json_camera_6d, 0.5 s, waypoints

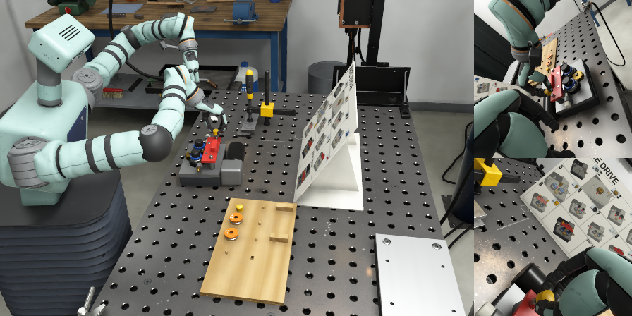R -67 -88 1392, 5 83 55, 99 1 -11, 9, tips 13 28 104, 19 49 105, 3 50 105. L -149 -243 1499, 5 83 55, -37 -50 79, 18, tips 12 -18 104, 13 -61 106, 5 -36 62. Camera 814, -5 -83 -55
{"right": {"position": [-0.067, -0.088, 1.392], "rotation": [0.096, -0.554, 0.827, 0.994, 0.011, -0.108], "gripper": 0.009, "thumb": [0.013, 0.028, 0.104], "index": [0.019, 0.049, 0.105], "middle": [0.003, 0.050, 0.105]}, "left": {"position": [-0.149, -0.243, 1.499], "rotation": [-0.930, 0.241, -0.279, -0.365, -0.499, 0.786], "gripper": 0.018, "thumb": [0.012, -0.018, 0.104], "index": [0.013, -0.061, 0.106], "middle": [0.005, -0.036, 0.062]}}

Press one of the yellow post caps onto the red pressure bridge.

{"right": {"position": [-0.067, -0.079, 1.399], "rotation": [0.095, -0.571, 0.815, 0.995, 0.027, -0.097], "gripper": 0.000, "thumb": [0.015, 0.044, 0.097], "index": [0.017, 0.038, 0.101], "middle": [0.004, 0.043, 0.102]}, "left": {"position": [-0.148, -0.242, 1.498], "rotation": [-0.930, 0.241, -0.279, -0.365, -0.500, 0.785], "gripper": 0.017, "thumb": [0.012, -0.018, 0.104], "index": [0.013, -0.061, 0.106], "middle": [0.006, -0.037, 0.062]}}
